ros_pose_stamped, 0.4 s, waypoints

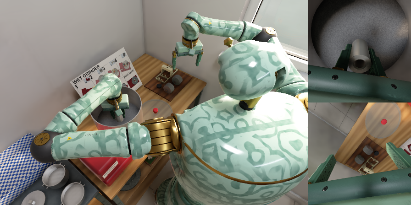R 448 16 391, 0 0 -100, 0 100 0, 110. L 292 376 272, 0 1 -100, 5 100 1, 35. Base. Camera -205 298 968, 61 -11 -78, -19 -98 0
right_pose: {position: {x: 0.4478, y: 0.0164, z: 0.3914}, orientation: {x: 0.000, y: -1.000, z: 0.001, w: 0.001}}
right_gripper: {position: 0.1100}
left_pose: {position: {x: 0.2924, y: 0.3756, z: 0.2718}, orientation: {x: -0.026, y: -1.000, z: -0.004, w: 0.001}}
left_gripper: {position: 0.0347}
base: {forward: 0.0000, left: 0.0000, turn_left: 0.000}

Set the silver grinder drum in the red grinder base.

right_pose: {position: {x: 0.4474, y: 0.0152, z: 0.3914}, orientation: {x: 0.000, y: -1.000, z: 0.000, w: 0.000}}
left_pose: {position: {x: 0.2916, y: 0.3759, z: 0.2586}, orientation: {x: -0.031, y: -0.999, z: -0.005, w: 0.000}}
left_gripper: {position: 0.0248}
base: {forward: -0.0001, left: 0.0003, turn_left: -0.001}
